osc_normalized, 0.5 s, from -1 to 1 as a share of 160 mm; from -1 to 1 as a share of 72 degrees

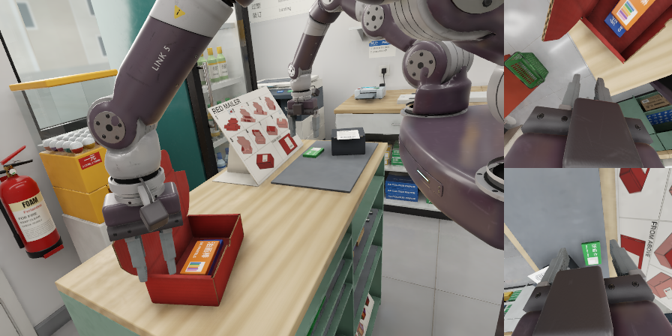R 369 -526 114, 0 1 -100, 93 -36 0, 79. L 557 228 147, 8 0 -100, -86 -50 -7, 30. Base. Camera 304 557 432, 23 -90 -37, -97 -19 -14

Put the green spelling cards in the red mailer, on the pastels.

[-0.141, -0.388, -0.161, 0.002, -0.003, -0.023, -0.68, 0.000, -0.003, 0.001, 0.000, 0.000, 0.000, 0.35, 0.000, 0.000, 0.000]
